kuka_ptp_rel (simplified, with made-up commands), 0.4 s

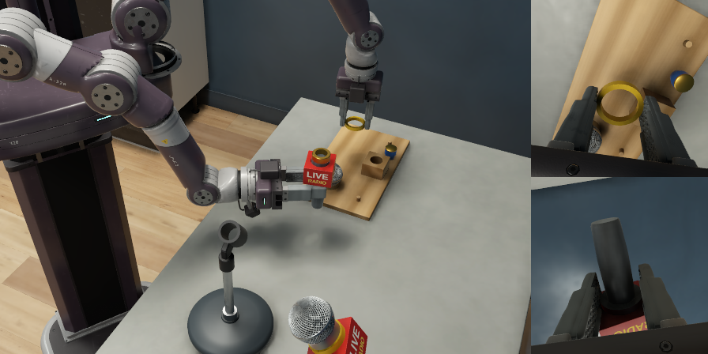R joints -63 81 23 52 0 -67 0, 366 404 134, 46 89 0, -89 46 0, 40. L joints 70 41 30 77 -1 30 -112, 208 605 114, 0 1 -100, 67 74 1, 45. Torso joints 855. Base. Camera 1093 -115 921, -66 36 -66, 48 88 0

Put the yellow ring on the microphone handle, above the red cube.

R: PTP_REL {A1 0.00, A2 0.05, A3 -0.04, A4 -0.05, A5 0.00, A6 0.05, A7 0.00}
R: GRIP(29.8)
L: PTP_REL {A1 -10.32, A2 -11.71, A3 1.28, A4 9.59, A5 -0.06, A6 0.86, A7 10.37}
L: GRIP(41.3)
